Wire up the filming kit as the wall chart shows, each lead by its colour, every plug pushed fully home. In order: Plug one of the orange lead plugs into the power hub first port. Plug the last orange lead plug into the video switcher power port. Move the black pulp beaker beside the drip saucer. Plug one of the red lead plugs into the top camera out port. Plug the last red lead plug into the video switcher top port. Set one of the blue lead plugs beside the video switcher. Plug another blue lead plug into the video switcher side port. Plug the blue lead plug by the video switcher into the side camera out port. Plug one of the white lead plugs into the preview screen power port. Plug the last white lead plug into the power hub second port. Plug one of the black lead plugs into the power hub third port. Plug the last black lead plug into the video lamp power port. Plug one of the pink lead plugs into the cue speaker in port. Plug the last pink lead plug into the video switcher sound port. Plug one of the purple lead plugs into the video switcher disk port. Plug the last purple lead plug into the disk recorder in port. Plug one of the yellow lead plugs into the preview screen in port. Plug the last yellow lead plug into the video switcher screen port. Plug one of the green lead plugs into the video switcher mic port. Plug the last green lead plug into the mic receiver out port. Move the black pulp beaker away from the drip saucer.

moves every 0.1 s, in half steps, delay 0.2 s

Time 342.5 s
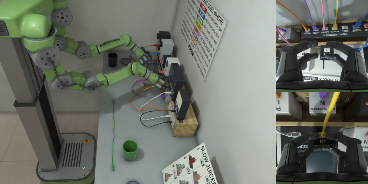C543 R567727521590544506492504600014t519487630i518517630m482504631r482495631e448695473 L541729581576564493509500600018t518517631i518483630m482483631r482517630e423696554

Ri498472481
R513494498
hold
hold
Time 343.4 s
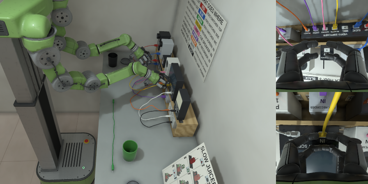C543 R568726521590544506492504600014t519487630i518517631m482504631r482495631e449694474 L541729581576564493509500600018t518517631i518483630m482483631r482517630e423696554

R501496497t500498500i500501500m500501500r500499500
Rt500498500i500502500m500502500r500499500
Rt500495500i500504500m500506500r500495500
Rt500497500i500504499m500513499r500490499
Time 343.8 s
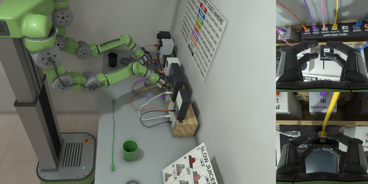C543 R568726521590543506492504600018t519485630i518519631m482506632r482493632e448695473 L541729581576564493509500600018t518517631i518483630m482483631r482517630e423696554

Rt500499500i500502499m500513499r500489499
Rt500502500i500499499m500511499r500490499
R496496498i500497500m500507499r500493500 Lt500501500i500499500m500499500r500501500
R489492498i500495500m500503500r500498500 L496494501500496500500
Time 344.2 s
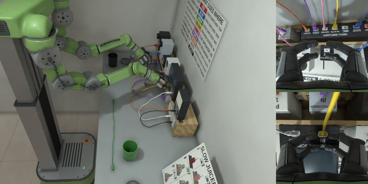C543 R568726521590543506492504600025t519481630i518523631m482516630r482485630e448695473 L542729581576564493509500600018t518517631i518483630m482483631r482517630e423696554

R478484496m500497501r500502501 L492490503501490502500
R459470489i500497500 L487482506501482504500
R443456481501500504500i500499500m500500501r500501500 L485474510499474506500
R437450465502502511500t500499500m500499500 L483466514500470507500
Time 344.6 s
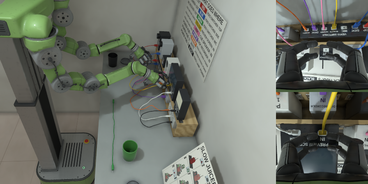C543 R565724521590543506492504600019t519483630i518518630m482520630r482481630e444696472 L541729582576565497504500600020t518518631i518482630m482482631r482518630e422696553

R440452454503502515500i500501500 L480468516500466507500
R453462449501500516500 L479466519498464508500
R470474453501500516500 L479468519498464508500
R485484464502502513500 L481468518498464508500
